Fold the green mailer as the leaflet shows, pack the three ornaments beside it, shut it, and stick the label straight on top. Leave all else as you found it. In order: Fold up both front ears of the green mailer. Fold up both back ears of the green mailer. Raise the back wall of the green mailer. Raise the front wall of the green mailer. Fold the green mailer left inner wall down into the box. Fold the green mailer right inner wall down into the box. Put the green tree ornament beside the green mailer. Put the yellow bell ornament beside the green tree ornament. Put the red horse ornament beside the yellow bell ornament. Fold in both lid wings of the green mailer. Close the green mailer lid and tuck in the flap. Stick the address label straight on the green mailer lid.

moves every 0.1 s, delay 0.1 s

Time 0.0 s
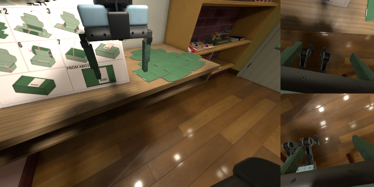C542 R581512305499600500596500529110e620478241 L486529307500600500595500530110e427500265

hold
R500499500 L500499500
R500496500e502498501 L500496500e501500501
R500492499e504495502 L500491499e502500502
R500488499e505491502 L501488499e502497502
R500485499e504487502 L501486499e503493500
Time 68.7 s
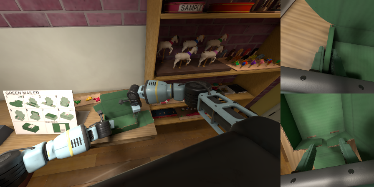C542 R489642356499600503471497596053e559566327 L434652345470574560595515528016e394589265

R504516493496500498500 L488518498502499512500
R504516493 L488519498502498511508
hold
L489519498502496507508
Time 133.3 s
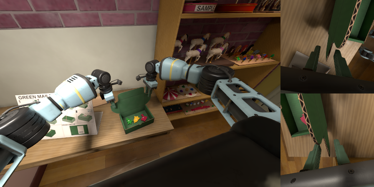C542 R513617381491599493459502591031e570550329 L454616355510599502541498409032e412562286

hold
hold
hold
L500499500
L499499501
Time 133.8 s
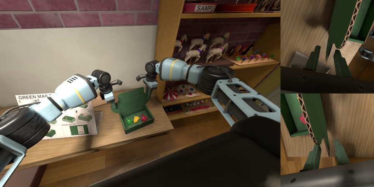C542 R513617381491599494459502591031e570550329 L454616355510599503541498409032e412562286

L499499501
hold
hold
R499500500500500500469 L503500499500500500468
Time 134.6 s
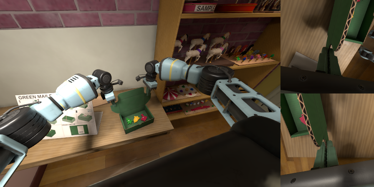C542 R513617381491599494459502591002e570550329 L455615355510599503541498409002e412562286

R500500497500508500500 L502501497500492500500
R502500492502521501500e517495497 L505501493502478501500
R503501486504534502500e527492495 L509501489504465501500
R502501483504541503500e527493494 L511501488504459501500
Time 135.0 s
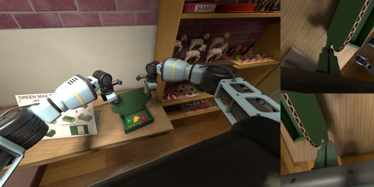C542 R514617379490599499481499598002e573549328 L456615353508599507561501421002e411563285

R500501483503543504500e521496495 L513502489504458500500
R498502485502543504500e516496496 L514502491505457499500
R496502485502543505500e512497497 L514502492505457499500e504505501
R494502485502542506500e509499497 L515502494506458498500e508506502
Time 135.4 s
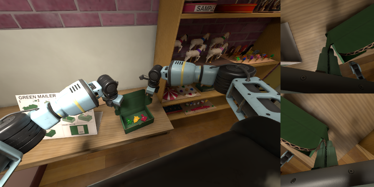C542 R514617372488599512544495590002e584546326 L461616348500599517596505473002e408566284

R493503486503541508500e508506497 L516503495507459497500e511508502
R493505486506537510500e511514495 L516504495511463497500
R495506485509530512500 L516506493514469499500
R498509484513520512500 L515509489517479502500
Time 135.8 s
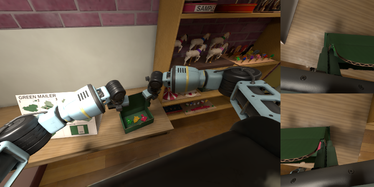C542 R513619367488595527587497549002e588549324 L466617346489595528595502531002e411569284

R501513483518508512500 L513513486520492506500
R503515483521500511500 L511515485521500509500
R503516484521497510500 L511516486521503510500
R503517486520496509500 L510517487519503510500
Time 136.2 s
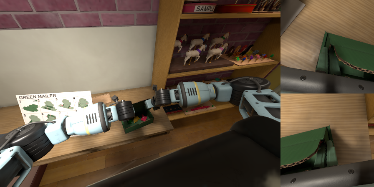C542 R515624361478581555593500537002e598556319 L469623341475581554590499544002e412575282

R502517487520496508500e514527486 L509517488519504511500e511511500
R500514489516496506500e508521489 L508514491515504509500
R498507493508497503500e503511495 L506507496507503504500
hold
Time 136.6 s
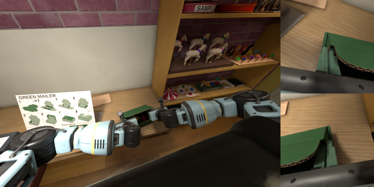C542 R517630356469560573592499540002e605567313 L471629336467560573591501541002e415580281

hold
R496501498
hold
L504500501500502500540
L504500501500502500540
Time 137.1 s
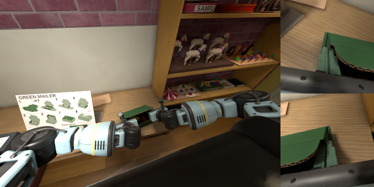C542 R517630356469560573592499540002e605567312 L471629336467560573591501541002e415580281

L503500501499501500540
L500500501499500500540
L500500500500500500540
L500500500500500500540
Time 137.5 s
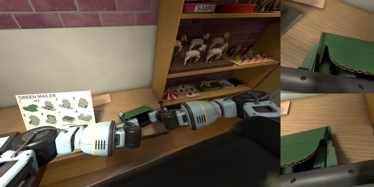C542 R516630356467560573591499542002e605567312 L472629336468561573592501540049e416580281

L500500500500501500540
L500500500500500500528
hold
hold
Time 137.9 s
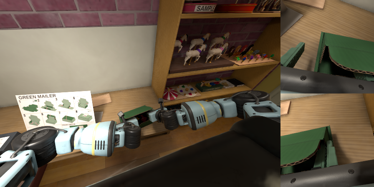C542 R516630356467560573591499542002e605567313 L472629336468561573592501540106e416580281

R500501501500500500500 L502498496498500500500
L506492486495500498500
L501488476492500497500
L483489471491500496500e473495492
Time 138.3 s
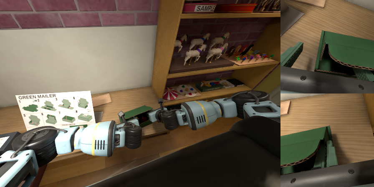C542 R516630356467560573591498542002e605567312 L473627333469563571592501540106e416580281

L468488472490503498500e460489488
L463482478487510504500e456478488
L472473487483520511500e464465495
L490460498480530517500e482452506
